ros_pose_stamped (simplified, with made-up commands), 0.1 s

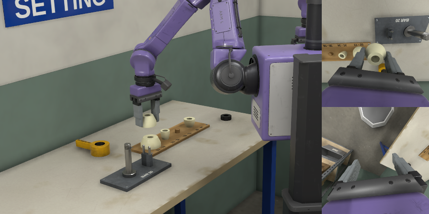R 351 -77 283, 0 0 -100, 0 100 0, 94. L 219 489 144, 1 0 -100, -61 79 -1, 57. Base. Camera -1397 468 697, 95 -1 -30, -3 -100 -4
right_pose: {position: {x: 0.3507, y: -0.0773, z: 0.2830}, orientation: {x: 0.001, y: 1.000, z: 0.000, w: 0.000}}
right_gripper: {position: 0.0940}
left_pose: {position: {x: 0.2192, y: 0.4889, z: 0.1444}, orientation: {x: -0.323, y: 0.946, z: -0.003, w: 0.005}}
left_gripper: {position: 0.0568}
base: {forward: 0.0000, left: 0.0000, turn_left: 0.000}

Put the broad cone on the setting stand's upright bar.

right_pose: {position: {x: 0.3507, y: -0.0772, z: 0.2830}, orientation: {x: 0.001, y: 1.000, z: 0.000, w: 0.000}}
left_pose: {position: {x: 0.1488, y: 0.5216, z: 0.1538}, orientation: {x: -0.352, y: 0.936, z: 0.000, w: 0.002}}
left_gripper: {position: 0.0467}
